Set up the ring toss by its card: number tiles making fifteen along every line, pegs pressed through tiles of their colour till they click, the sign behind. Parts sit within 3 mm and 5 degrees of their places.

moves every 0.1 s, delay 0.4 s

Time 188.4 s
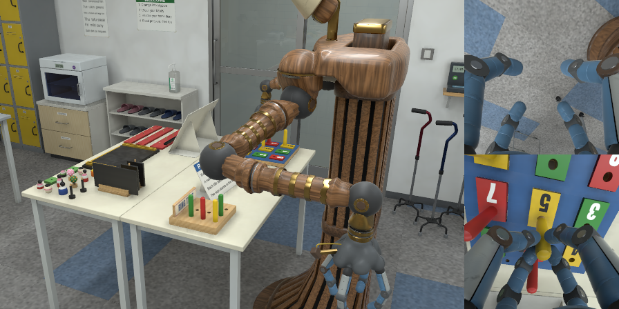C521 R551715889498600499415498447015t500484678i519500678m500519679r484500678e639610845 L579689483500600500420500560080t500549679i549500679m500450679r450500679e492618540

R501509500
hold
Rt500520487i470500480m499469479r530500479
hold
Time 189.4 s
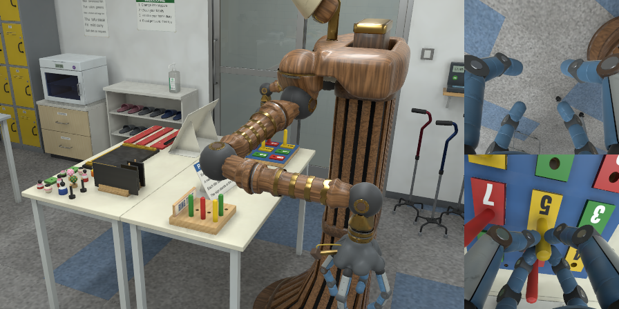C521 R551719889498600499415498447015t500484678i519500678m500519678r484500678e639612845 L579690483500600500420500560080t500549679i549500679m500450679r450500679e492618540

R501498499
hold
Rt500511494i484500491m500484491r516500490
R501500500t500499500i499500500m500499500r501500500
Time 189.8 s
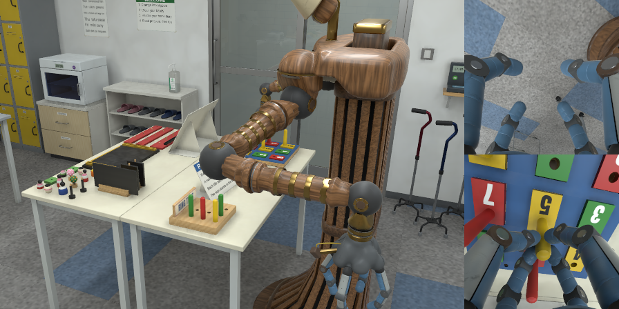C521 R551719889498600499415498447015t500484678i519500678m500519678r484500678e638611845 L579689484500600500420500560080t500549679i549500679m500450679r450500679e492618540

Ri501500500m500501500r499500500
Rt500499500i501500500m500501500r499500500
Rt500499499i501500499m500501499r499500499
Rt500498499i502500499m500502499r498500499
R500496499t500490500i509500500m500509500r489500500
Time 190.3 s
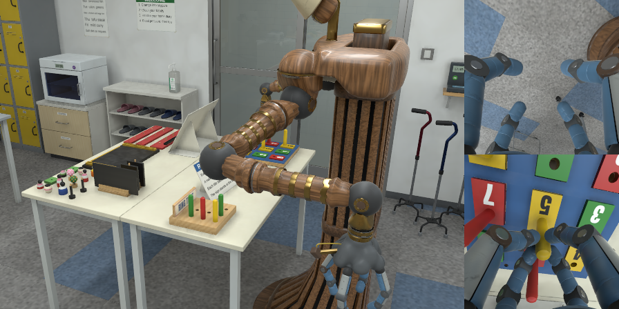C521 R551719889498600499415498447019t500482679i521500679m500521679r482499679e639611845 L579689483500600500420500560080t500549679i549500679m500450679r450500679e492618540

R500488499t500486501i514500501m500513500r485500500
R500478496t500489501i510500501m500509501r488500501
R499469490i504500500e504479501
R496470480500500499500
R491480466
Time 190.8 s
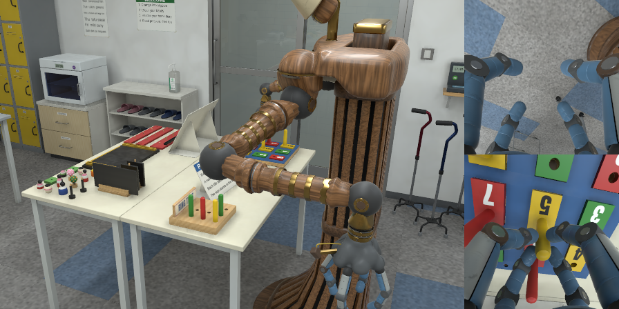C521 R550718889498600499415498447031t500475678i526500678m500526678r476499678e639610845 L579689484500600500420500560080t500549679i549500679m500450679r450500679e492618540

R487491454
R485498446500500499500i500500501e497495501
R484500442e491493503
R484500440
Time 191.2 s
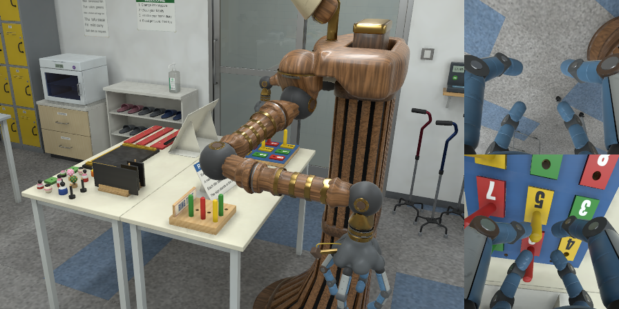C521 R549706883498600500415499447046t500467679i533500678m500533679r467499679e641602845 L579689483500600500420500560080t500549679i549500679m500450679r450500679e492618540

R484499440
R484498441e482502504
R485501441499500499500e477504505
R485501441e474507505
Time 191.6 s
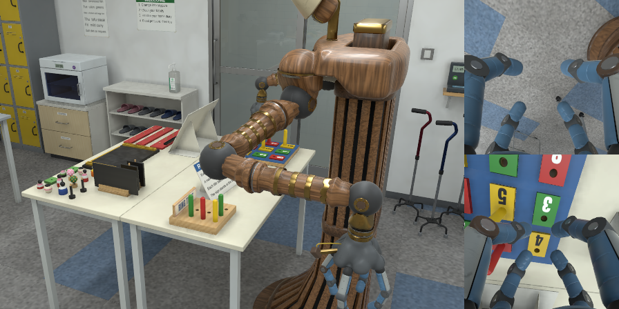C521 R542705859500600501415500447046t500467679i533500679m500533679r467499679e639600846 L579690483500600500420500560080t500549679i549500679m500450679r450500679e492619540

R484501441e471509505
R484499441e469509505
R484499441e465512504
R484499442e459514502
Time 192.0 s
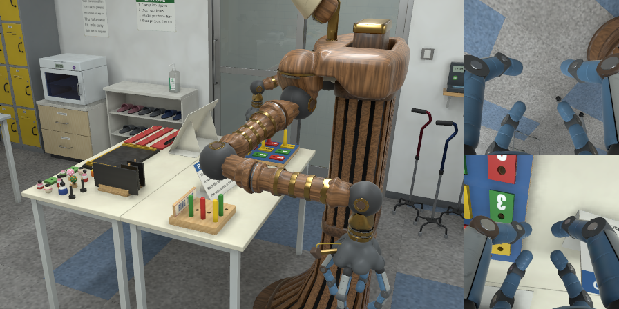C521 R534705832500600501415501447046t500467679i533500679m500533679r467499679e630602848 L579689483500600500420500560080t500549679i549500679m500450679r450500679e492618540

R485500441e456514501
R485500442e451514498
R485500441e448517495
R484500441e444518491
